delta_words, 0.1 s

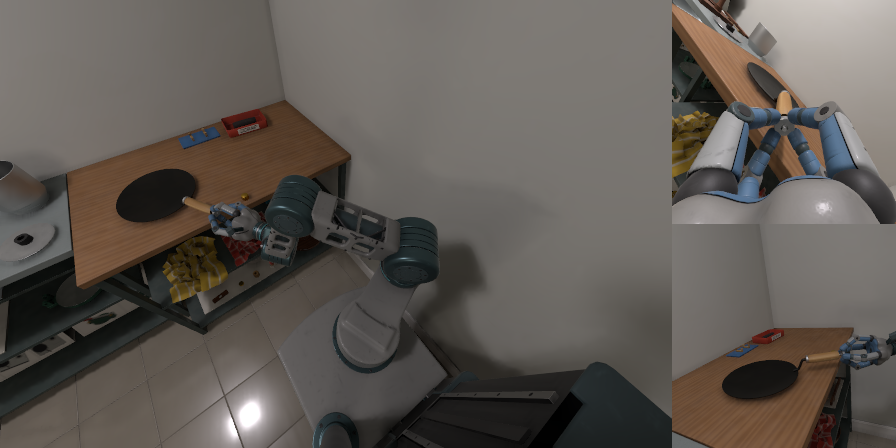R -388 609 483, -91 0 41, 41 1 91, 21, tips 0 -19 157, 20 0 157, 0 20 157, -19 0 157. Base. Camera 662, 0 81 59, 100 0 0

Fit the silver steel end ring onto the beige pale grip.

R left 5 away 2 close 14t500511495i483500492m500483492r516500491 B500500500
